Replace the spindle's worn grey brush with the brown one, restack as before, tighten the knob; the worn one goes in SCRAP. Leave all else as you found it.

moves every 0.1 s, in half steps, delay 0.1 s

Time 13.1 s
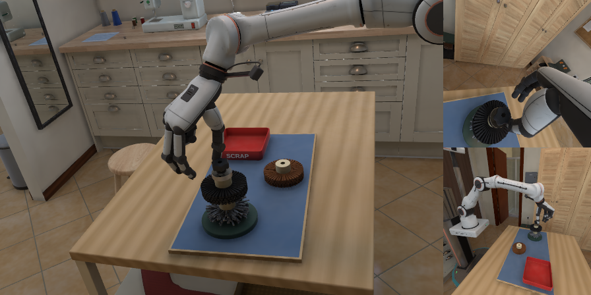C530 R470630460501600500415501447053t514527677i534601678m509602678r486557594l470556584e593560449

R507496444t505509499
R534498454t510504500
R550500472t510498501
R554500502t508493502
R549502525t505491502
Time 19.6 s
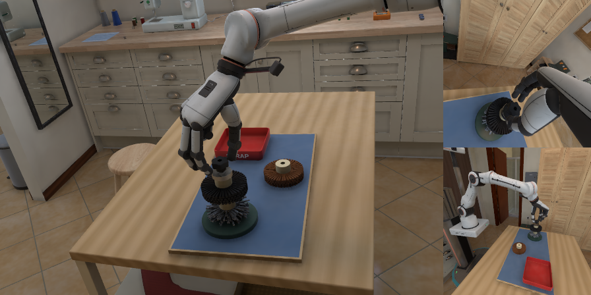C530 R482629460500600500415500447048t521532677i534601678m509602678r486557594l470556584e604551447

R507498502
R513500505500504500500
R510498505500528500500
R504498502500552500500
R501496499501560501500
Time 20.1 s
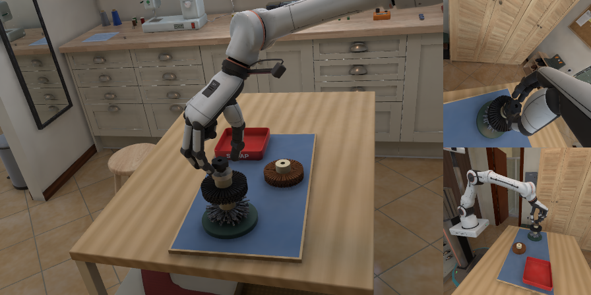C530 R483629461501600500406501466048t521532677i534601678m509602678r486557594l470556584e608547444

R501498499501558501500
R501496499501552501500
R501496499501550501500
R501496499504550502500
R503498497504548502500
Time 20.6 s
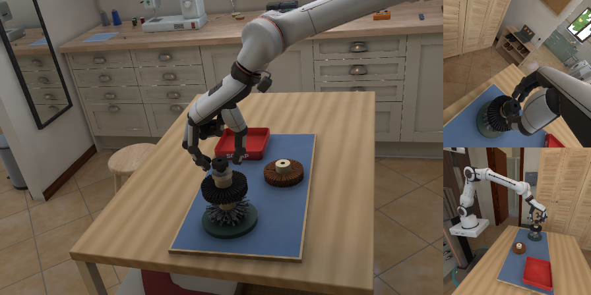C530 R484629462501600499401501515048t521532677i534601678m509602678r486557594l470556584e615542438

R500498497501548501500
R500496500501544501500
R500496500503528500500
hold
hold
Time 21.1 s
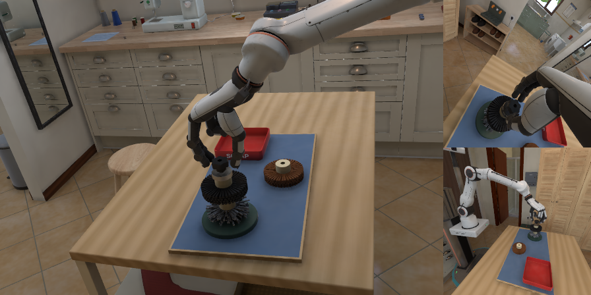C530 R483629462500600500410500544048t521532677i534601678m509602678r486557594l470556584e615541435

hold
R500498497500502500500t500504500i500496500m500496500
R499498496i500498500m500499500r500500499
R499498496500502500500t500502500i500498500m500499500r499500500
Rt500505500i500495500m500495500
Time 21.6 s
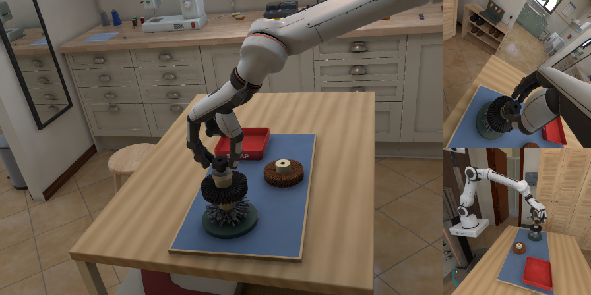C530 R483629461500600500411500545043t521535677i534598678m509600678r486557593l470556584e614542434

Rm500489500
Rt500505500i500495500
Rt500504500i500495500m500501500r501500500
R503500500t500501499i500499499m500499499
Rt500505498i500498499m500496498r500501498l501500499
Rt500507498i499497499m500493498r500500496l501501496
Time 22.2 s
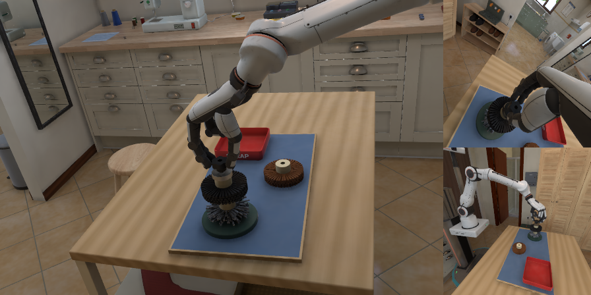C530 R483629461500600500411500546033t522539677i534593678m509594678r486557594l469556584e614542434

Rm500495499r500500496
Rr500500496l501501496
Rr500500496l501501497
Rr500500496l501501497
Rr500501496l500501497
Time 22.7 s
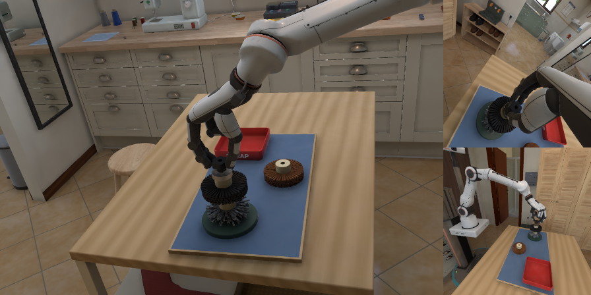C530 R483629461500600500411500546031t522540676i533592678m509593678r486557587l470557579e614542434

Rr500501496l500500497
R503498500500496500500r500501496l500501497
R504498502500480500500
R504498502500462500500r499501497l500501497
R504498502500454500500
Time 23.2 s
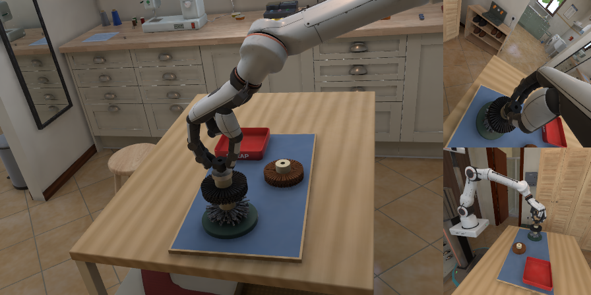C530 R483629461500600500407500536031t522540676i533592678m509593678r486558582l470559574e615542436

R504496502499452499500t500508498i500496499m499494498r499502498l500501498
R506496503497450500500t500509498m499493498
R506496503497450500500r500502499
R504496502499448501500r500502499
R504496502499448501500t499508498i499496499
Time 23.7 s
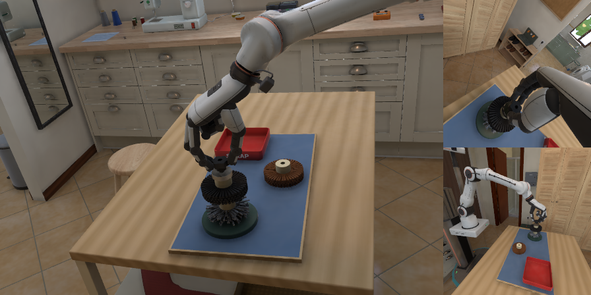C530 R483628461500600501401501486030t522542676i534592678m508593678r486561579l469560572e612544441

R504496504497442500500
R503498503496434498500
R503498503496434498500
R503496503497456500500
hold
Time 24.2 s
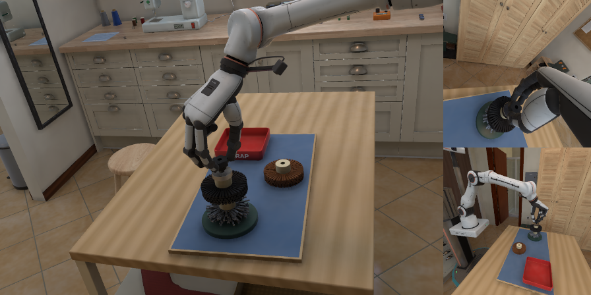C530 R483628461500600500420500440029t522541676i534591678m508593678r486561579l469560572e602552448

hold
Rt498506499i500498500
Rt498505499m501495498
R503488500
R504474502501504499500
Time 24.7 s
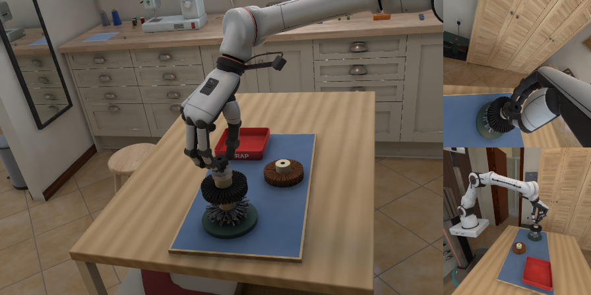C530 R483627461500600500422500438030t522541676i534591678m509593678r486561579l469560572e602552449

R507460502501508499500i499498499m500494498
R513456502500510500500
R534470507500510500500
R558492512500512500500
R577520515500516500500
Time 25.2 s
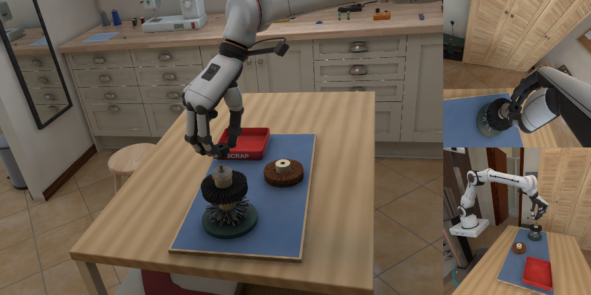C530 R488620462500600500417500444030t521540676i533591678m509593678r486561579l469560572e610546446

R587542517500518500500t500508499
R586560515500520500500t500509498m500493497
R577570515500520500500i500498499
R566580512501518499500
R558588509501520499500
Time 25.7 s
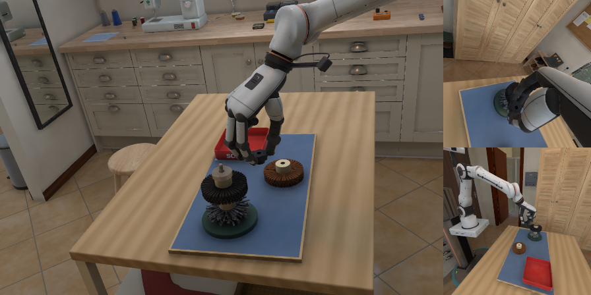C530 R509634467499600499408499460030t521541676i534591677m509593678r486561579l469560572e627537442

R547594506501520499500
R537598507501520499500
R523590503501514499500
R513580502500510500500
R506556500
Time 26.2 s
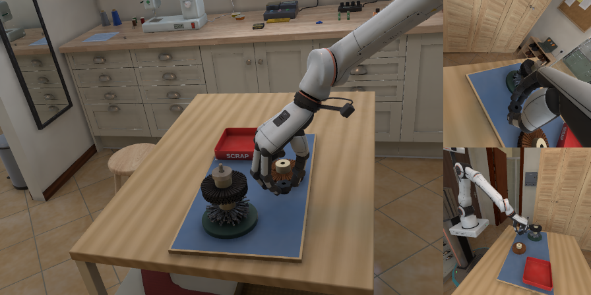C530 R519660468500600500403500476030t521541676i534591677m509593678r486561579l469560572e625538443

R503536500t500507498m499495498
R503516500t500503499i500499500m500498499
R503506500t500499500i500501500m500501500
R503500500
Rt500498500i500502500m500502500
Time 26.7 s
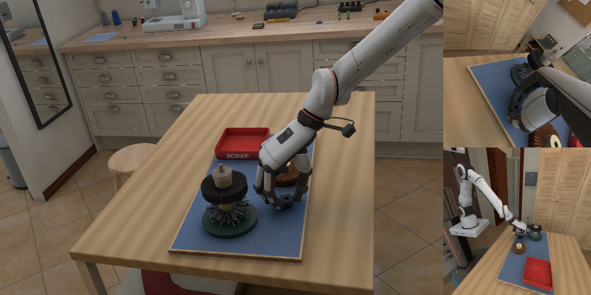C530 R519667469500600500403500477032t522540676i534592677m509594678r486561579l469560572e623539445

Rt500497500i500503500m500502500
Rt500496500i500504500m500504500
R500496500m500502500r500499502l500499502
R500486500t500493500i500508500m500507500r500495505l501496504
R501470499t500493500i500508501m500507500r500499507l500498506
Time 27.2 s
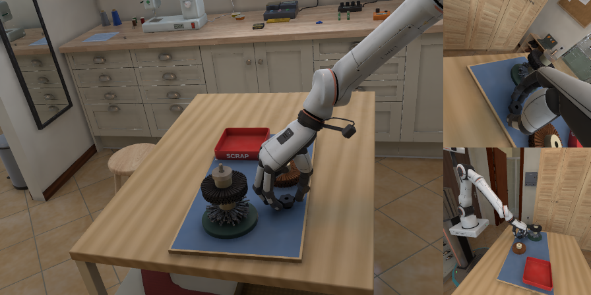C530 R519667469500600500403500477040t521535676i534596677m509598678r486560580l469559573e623539444

R500446500t500494500i500507501r500499505l501497505
R497424500r500502507l501499507
R487406498l501499506
R478398494l501500505
R463398490r500499502
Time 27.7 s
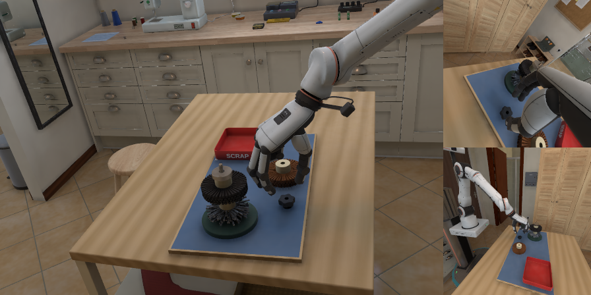C530 R517649468499600500403499477054t521529676i534604678m509605678r486559591l470555583e630536440

R451404489
R437412488r500499501
R428422485500502500500r500499502
R418436484
R413448481
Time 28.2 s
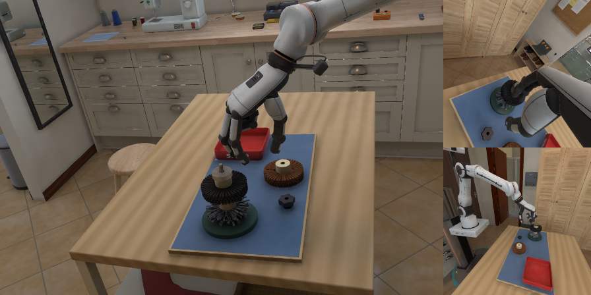C530 R501625465500600500403500478054t521529676i534604678m509605678r486558593l470555585e624538440

R420470482
R434490485
R461510490
R483520497
R497514500
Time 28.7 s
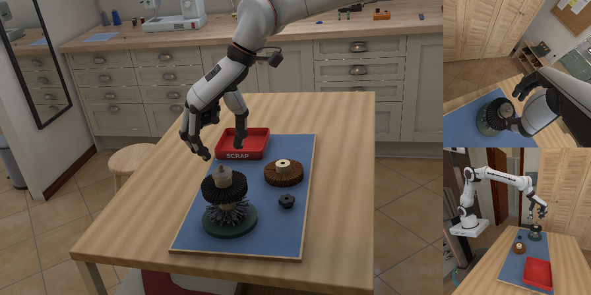C530 R484621461501600500403501478054t521529676i534604678m509605678r486558594l470555585e612544442

hold
hold
R503510500
R503526500
R503544500
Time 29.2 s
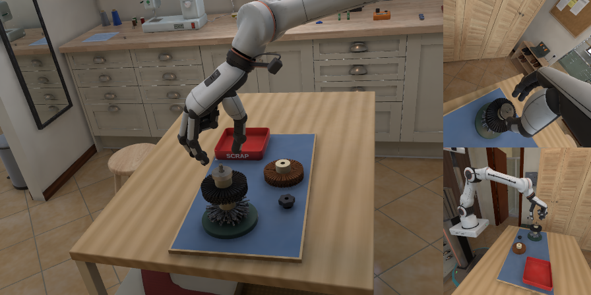C530 R484624461500600500403500478054t521529676i534604678m509605678r486558594l470555585e612544442

R503554500t500502500i500497500m500497500
R503546500i500498500m500499500
R503530500t500506499i499496499m500497499r500500497l500500497
R503514500t500503500i500495500m500496500r500499500l500500501
Rt500508500i500493500m500491500l500500501
